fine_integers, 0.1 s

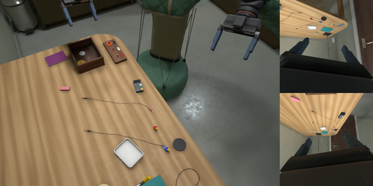R 638 -221 1054, 49 55 -67, -83 54 -16, 104. L 647 383 1086, 78 -12 -62, 33 91 24, 109. Camera 1261 279 1592, -54 -20 -82, -36 93 0
63821,-22077,105396,-11791,20108,3147,10400,64659,38315,108552,5123,21800,841,10869

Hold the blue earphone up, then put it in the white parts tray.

64401,-20885,105388,-12319,19695,2758,6400,65762,37945,108462,5715,21940,1187,6869
